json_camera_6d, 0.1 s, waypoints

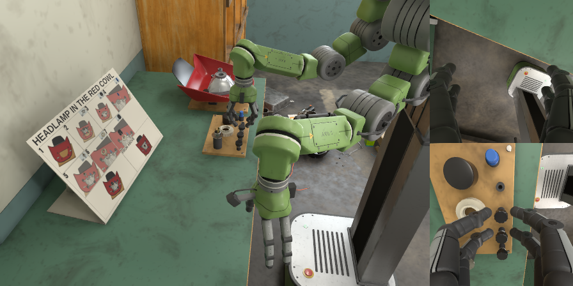R 98 -80 1202, 2 79 62, 99 9 -14, 26, tips 18 -21 146, 18 21 147, -18 21 147, -18 -21 147. L 113 195 734, 2 79 61, -20 -60 78, 126, tips 18 74 147, 18 -74 147, -18 -74 147, -18 74 147. Base. Camera 730, -2 -79 -61
{"right": {"position": [0.098, -0.080, 1.202], "rotation": [0.162, -0.609, 0.776, 0.987, 0.086, -0.139], "gripper": 0.026, "thumb": [0.018, -0.021, 0.146], "index": [0.018, 0.021, 0.147], "middle": [-0.018, 0.021, 0.147], "ring": [-0.018, -0.021, 0.147]}, "left": {"position": [0.113, 0.195, 0.734], "rotation": [-0.981, 0.132, -0.145, -0.195, -0.597, 0.778], "gripper": 0.126, "thumb": [0.018, 0.074, 0.147], "index": [0.018, -0.074, 0.147], "middle": [-0.018, -0.074, 0.147], "ring": [-0.018, 0.074, 0.147]}, "base": [0.000, 0.000, 0.000]}

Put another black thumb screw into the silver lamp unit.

{"right": {"position": [0.098, -0.064, 1.214], "rotation": [0.162, -0.610, 0.776, 0.987, 0.086, -0.138], "gripper": 0.025, "thumb": [0.018, -0.020, 0.146], "index": [0.018, 0.021, 0.147], "middle": [-0.018, 0.020, 0.147], "ring": [-0.018, -0.020, 0.147]}, "left": {"position": [0.114, 0.194, 0.734], "rotation": [-0.981, 0.132, -0.145, -0.195, -0.597, 0.778], "gripper": 0.126, "thumb": [0.018, 0.074, 0.147], "index": [0.018, -0.074, 0.147], "middle": [-0.018, -0.074, 0.147], "ring": [-0.018, 0.074, 0.147]}, "base": [0.000, 0.000, 0.000]}
